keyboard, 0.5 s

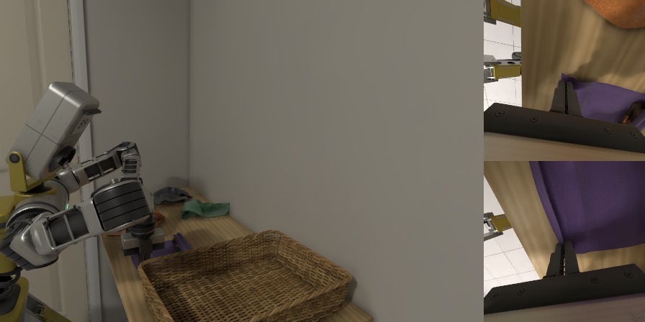R -264 519 846, 0 100 0, 88 0 48, 4. L -351 519 1000, 0 100 0, 88 0 48, 2. Base. Camera 532, 1 21 98, 100 -4 0

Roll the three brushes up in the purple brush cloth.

R> d11 r41 w6 x4 L> d12 r40 w7 x2
